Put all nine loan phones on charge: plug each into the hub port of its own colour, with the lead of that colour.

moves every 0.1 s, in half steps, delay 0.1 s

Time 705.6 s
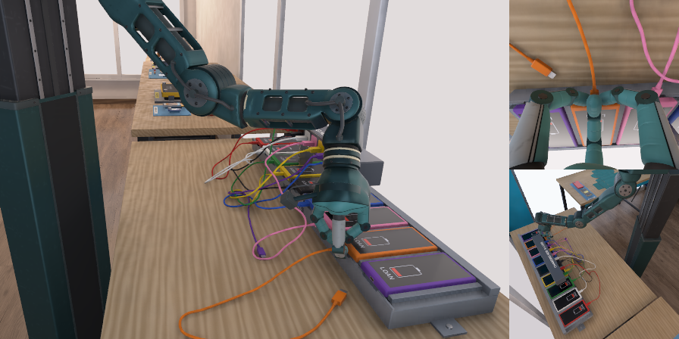C521 R548589399519598506531488594015t500485638i515509638m513492621e482530439

R468474492504500482500t500493499i506504499m484509508
R461464492503500484500t500493499i507504499m474515513
R464466481502490487500t500496499i504502499m474515513
R473478465502472489500i500500499m481511509
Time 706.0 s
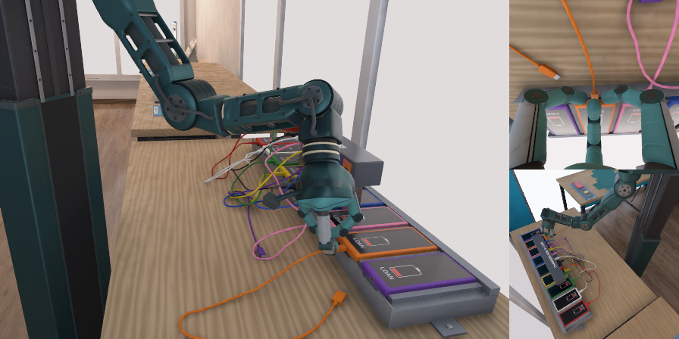C521 R542583397531595509529482594017t500478637i521512637m497502629e471538440

R489498451501456491500i498499499m489506504
R503514442502446493500m494503502
R511524441502442495500
R514526442502442493500
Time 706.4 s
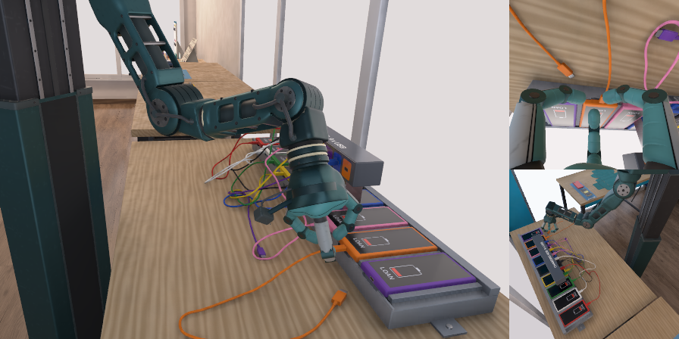C521 R540583387531593521496480598027t500478637i520511637m482510636e470535431

R512522449500448494500
R508516461500462494500m499500501
R505510477501476496500
R503506490
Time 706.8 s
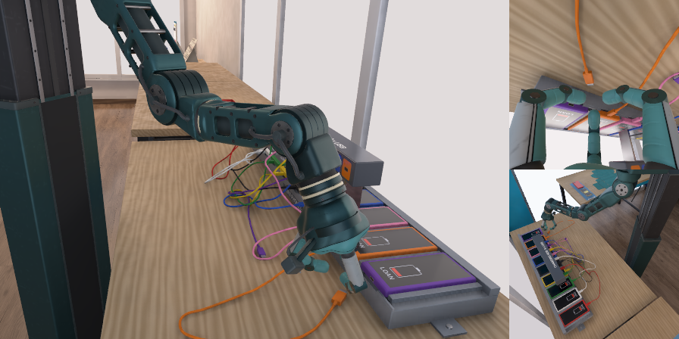C521 R542587378526591531464479591028t500478637i519511637m481511636e473527421

hold
R500500500
hold
hold
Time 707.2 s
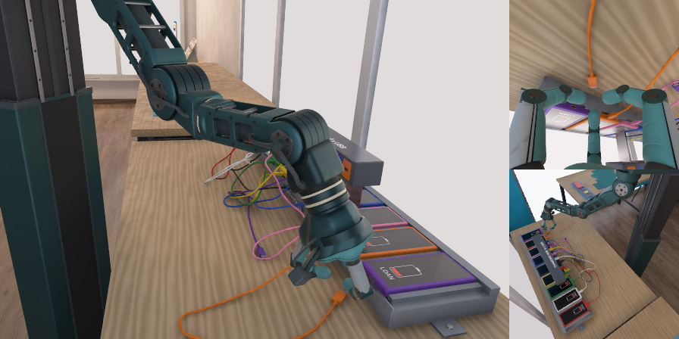C521 R542588377526591532461480590028t500478637i519511637m481511637e473526421

R500514500500494500500
R502530499501490502500
R504538499501488502500
R504536499498490501500
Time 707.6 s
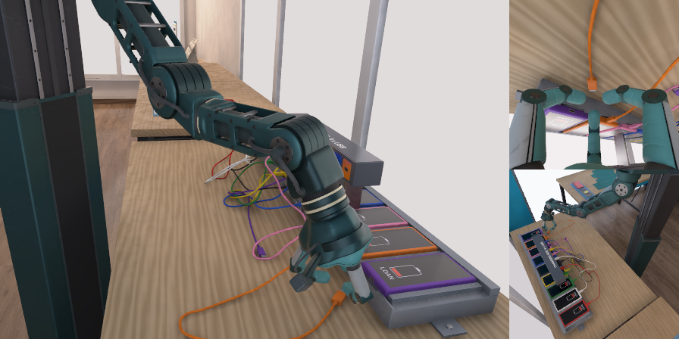C521 R542592377524591533457479588028t500478637i519511637m481511637e475523418

R502530499
R501522502
hold
hold
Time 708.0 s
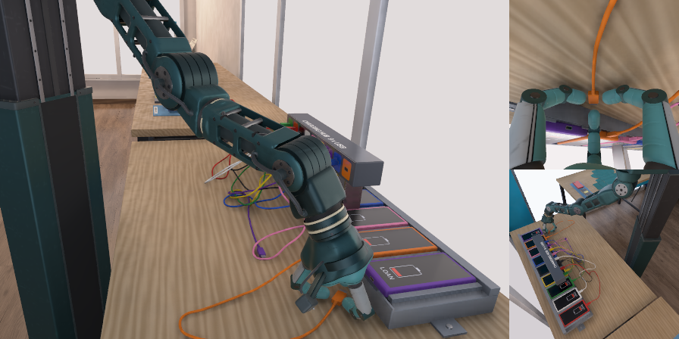C521 R543597377522592534454480586028t500478637i519511637m481511637e477521417

hold
hold
R501502497t500505500i496497500m504497500
R501504497498498501500
Rt500505500i496497500m505497500
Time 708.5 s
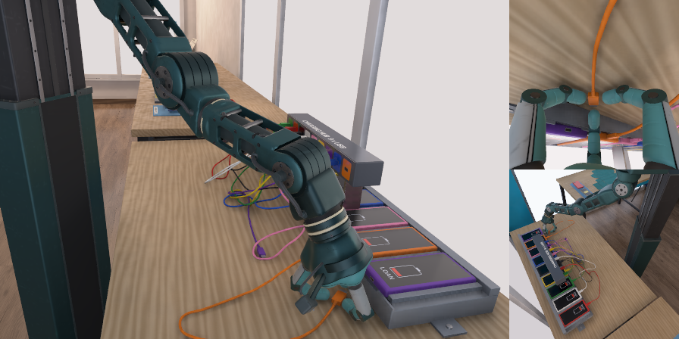C521 R543598377523592533454480587024t500480637i518510637m483510637e477520417

Rt500504500i495497500m505497500
Rt500499500i498499500m505497500
Ri500500499m505497500
Ri500500499m505497500
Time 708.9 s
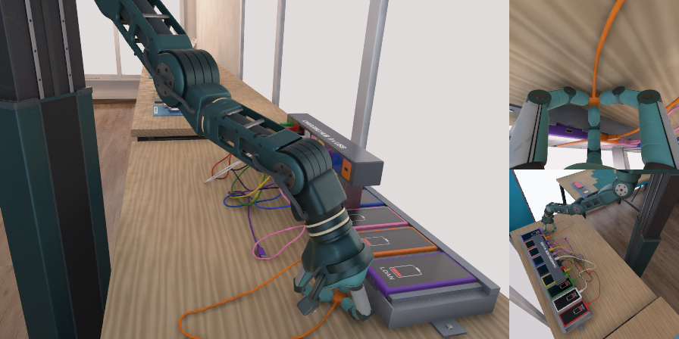C521 R543598377522592533453480586016t500482637i515509637m488507637e477520417

R500502500499500503500m505497499
R500504500497500503500m505497500
R500506500493500505500
Rm504498501
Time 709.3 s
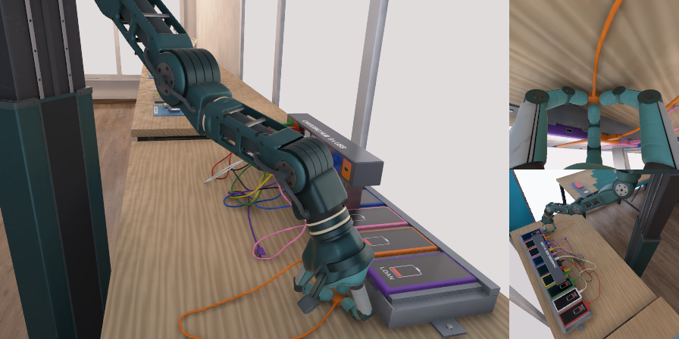C521 R543597377521593531454481587014t500481637i516509637m493504636e478520417

R498508501t500505497i494497496m504498497
Rt500509495i489494492m508495493
Rt500511493i485491489m511494490
Rt500511493m508495493
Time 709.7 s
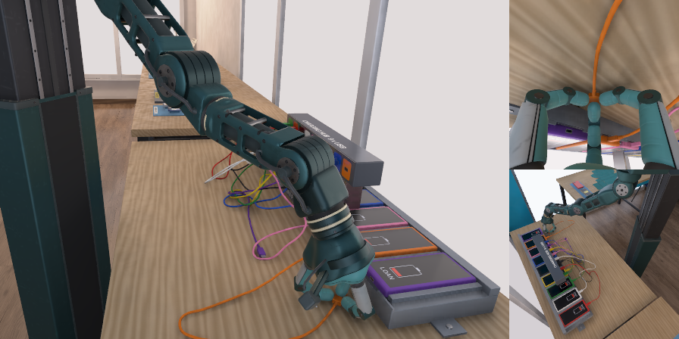C521 R543598377520593529454483587008t500483636i515509636m499501632e478520418

Rt500512493m505497496
Rm502499500
R499502503i485491489
R499500503
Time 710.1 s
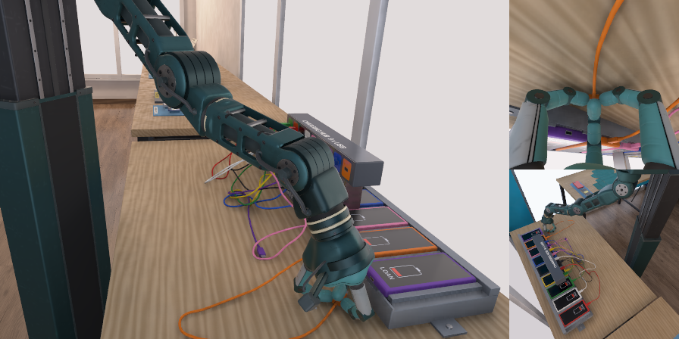C521 R543598377520593529454483587011t500483637i515509636m505497627e477521418

R499494503
R501488502
R502482499t500508494i488493492m496502503
R500482500t500505496i492495495m493504505
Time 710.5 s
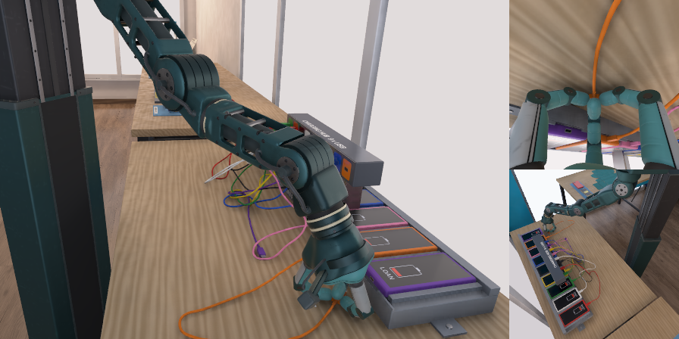C521 R543596377520593530454482587011t500483637i515509637m505497627e477522419

R500486500
R500490500
Rt500506496m500500501
Rt500508495i490494494m502499499
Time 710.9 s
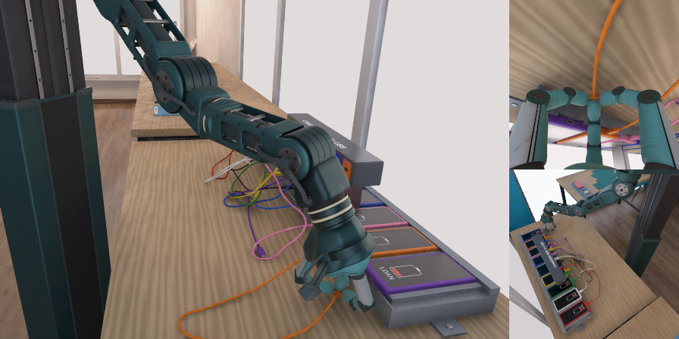C521 R543594377520593530454482587007t500483637i515509637m499500631e476523419

Rt500509494i489494492m503498497
hold
R500498500t500506496i491495494m499501501
R500490500i492496495m497502503e500490500
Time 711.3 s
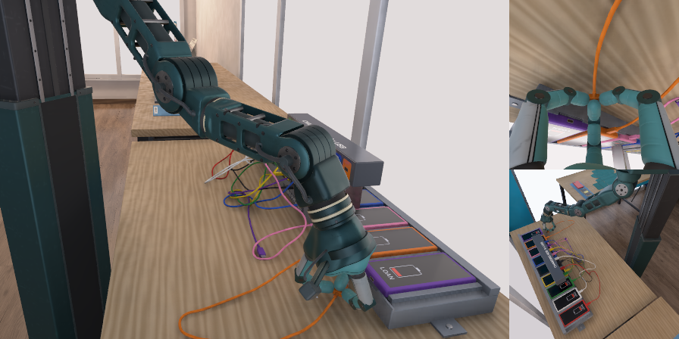C521 R543594377520593530454482587008t500483637i515509637m502499629e476523419

R500476500e502474499
R500460500e500460500
R500448500i491495494m501500500e500456500
R500444500t500507495i490495493m502499499e499458503
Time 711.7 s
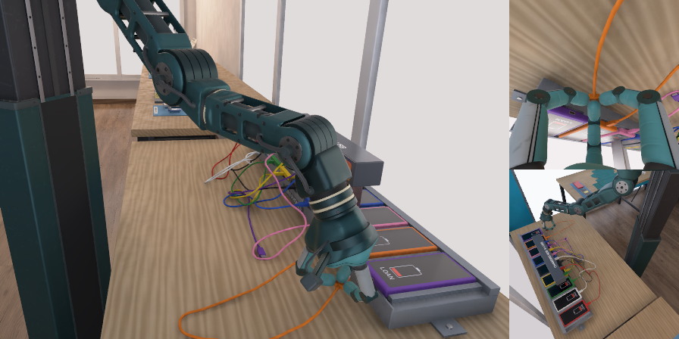C521 R543588377520593530454482587007t500483637i515509637m500500631e476516419

R500452500t500508494i489494492m502499498e498458501
R498458501i488494492m502499498e500458500
R500456500t500507496i490495494m499500501e500456500
R500458500t500506496i492496495m498501502e500456500
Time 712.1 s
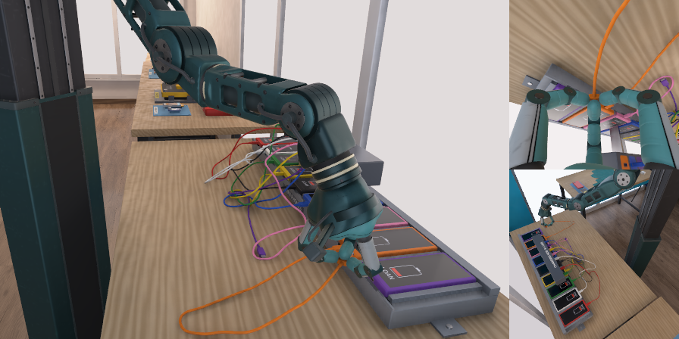C521 R543577377520593530454482587008t500483637i515509637m501499630e476507420

R500462500e502456499
R500470500e504454499
R500484500t500507496i490495494m500500499e502470499
Rt500508494i489494492m502499498
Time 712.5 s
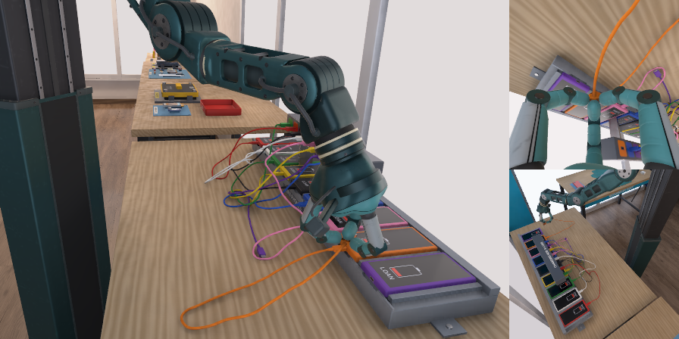C521 R543570377520593530454482587007t500483637i515509637m500500631e476499419

Rt500509494i488494492
Rt500506496i492496495m499501502
hold
R499498503500502500500i491496494m498501502
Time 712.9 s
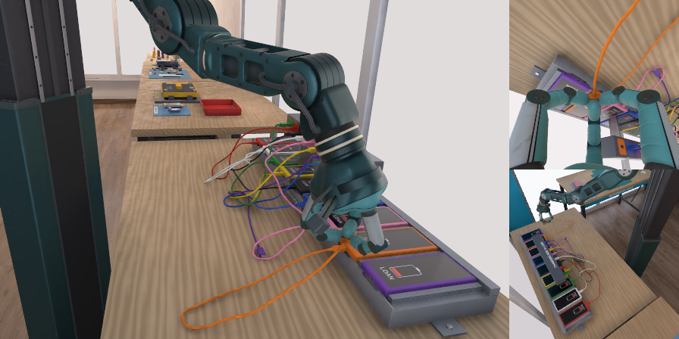C521 R543570377520593530454482587007t500483637i515509637m501500631e476499419

R491488516502512499500t500507495i490495493m500500499
R480478533502524499500t500509494i488494492m502499498
R469468551502536499500t500510493i487493490m504498497
R462458562503544497500t500511492i485492489m505497496
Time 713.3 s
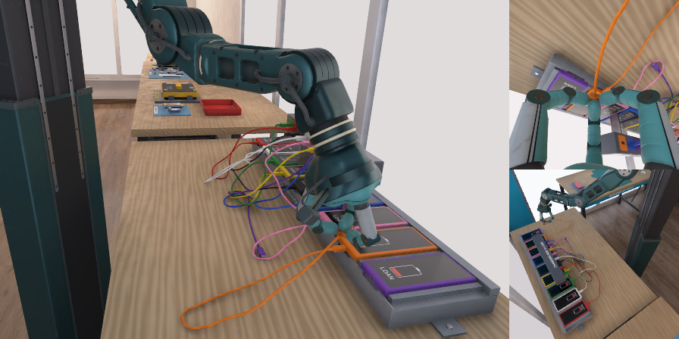C521 R540567381524593528464482592007t500483637i515509637m501499630e470509427

R468454573503546497500t500512491i483491487m505497496
R480454581502546499500t500514491i482490486m504497496
R496458586502542499500t500514490
R511462585502536499500m501499499
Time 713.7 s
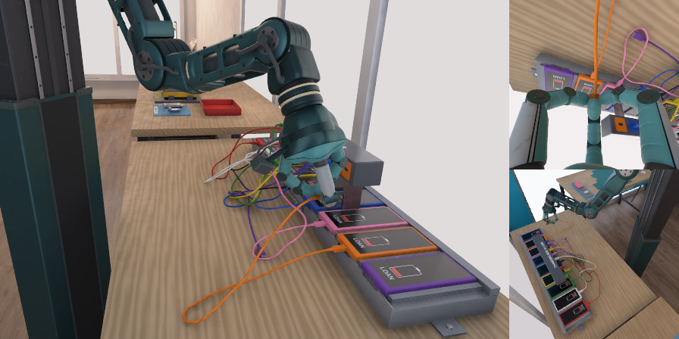C521 R535558396534592519496482598011t500483637i515509637m506496626e463519441

R518466583503532501500t500513490i482490485
R524466581503528501500
R531474570503522501500
R541484556500516500500
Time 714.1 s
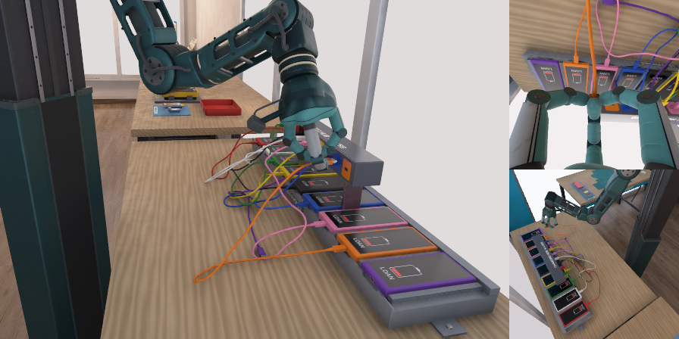C521 R539551413537592512518481596012t500483637i515509637m507496625e465520449

R545494539501510502500t500511492i484491488m498501503
R547502524t500508495i489494493m494504506
R543504513t500506495i490495493m493504506
R537506508i490495493
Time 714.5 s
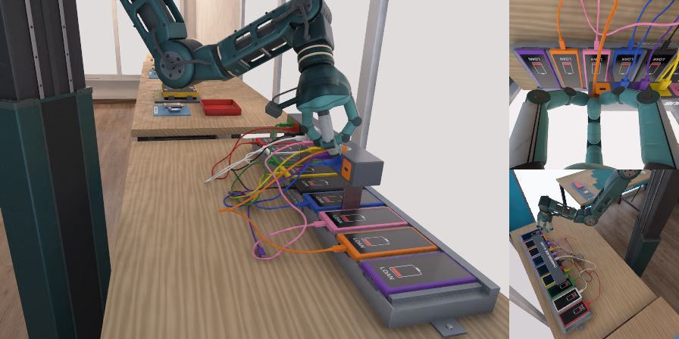C521 R548550420537592509524481595010t500483637i515509637m504498629e473516450

R523504505i490495493
R510500503i491496494
Rt500508495i489495493m501499499
R500500500t500509494i487494491m503498497
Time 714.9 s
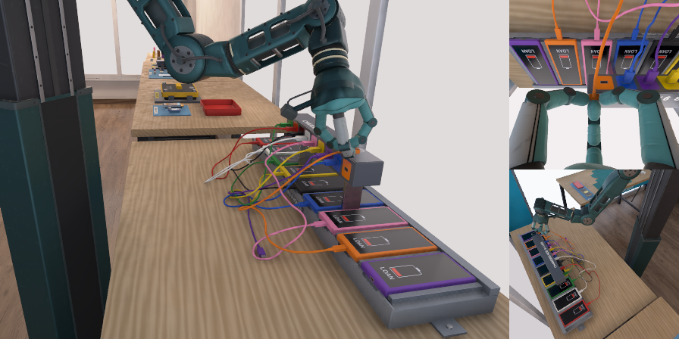C521 R552550421537592510524481595007t500483637i515509637m501500631e475515450

Rt500510493i486493490
Rt500508495i489495493m500500499
Rt500507496i490496494m497502503
Ri490496494m497502503
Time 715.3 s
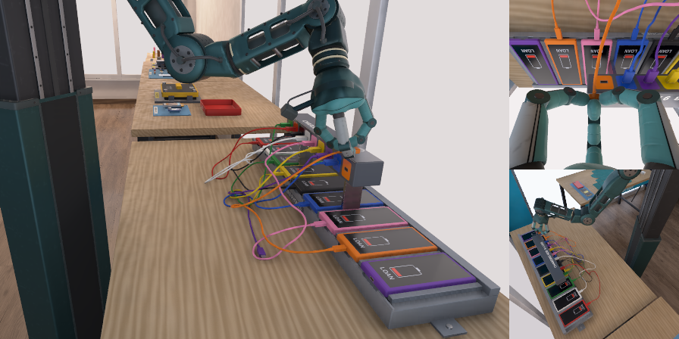C521 R552550421537592510524480595009t500483637i515509637m503499629e475515450

Ri490496493
Ri490496494
hold
hold
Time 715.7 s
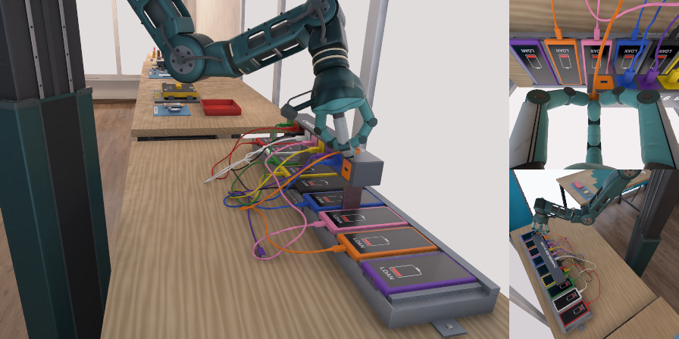C521 R552550421537592510524480595007t500483637i515509637m500500631e475515450

hold
hold
hold
hold
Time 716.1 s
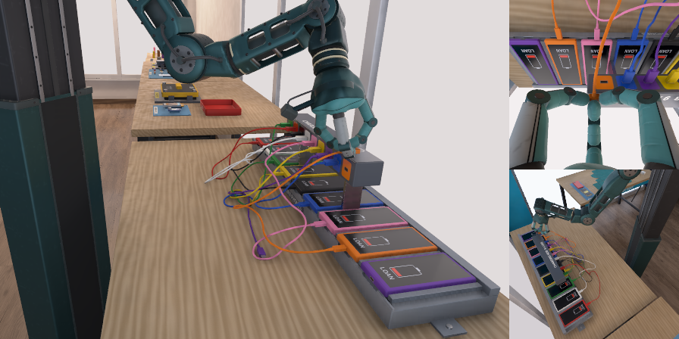C521 R552550421537592510524480595007t500483637i515509637m500500631e475515450

R504504501501500504500t500506496i491496495m499501501
R510510503502500506500t500505497i493497496m497501502
R514512504502500506500t500504498i495498497m496502503
R511512502500500506500t500503498i495498497
